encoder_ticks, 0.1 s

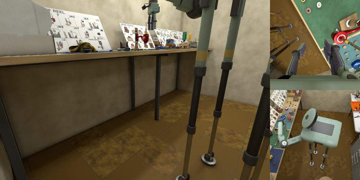R joints -61 108 69 119 64 98 -136, 607 -25 949, 1 -1 -100, 95 -31 1, 57. Torso joints 587. Base. Camera -223 732 802, 78 -55 -30, -58 -81 -2
1358,3271,2833,3406,2782,3166,503,57,587,0,0,2048

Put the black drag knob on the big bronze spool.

1260,3244,2812,3422,2786,3196,576,57,585,0,0,2048
